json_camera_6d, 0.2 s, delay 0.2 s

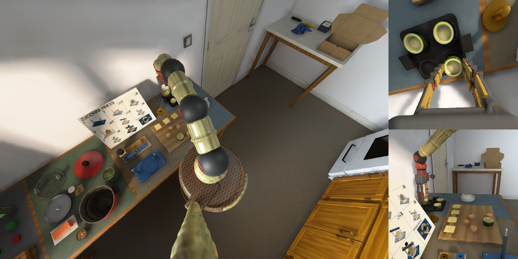R -254 -342 1181, -1 43 90, -87 43 -22, 53. Base. Camera 986, 0 -43 -90
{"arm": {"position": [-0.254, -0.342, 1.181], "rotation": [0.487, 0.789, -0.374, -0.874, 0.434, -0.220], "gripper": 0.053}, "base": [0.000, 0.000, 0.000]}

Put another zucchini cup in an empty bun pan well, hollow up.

{"arm": {"position": [-0.254, -0.336, 1.190], "rotation": [0.487, 0.790, -0.374, -0.873, 0.434, -0.220], "gripper": 0.050}, "base": [0.000, 0.000, 0.000]}
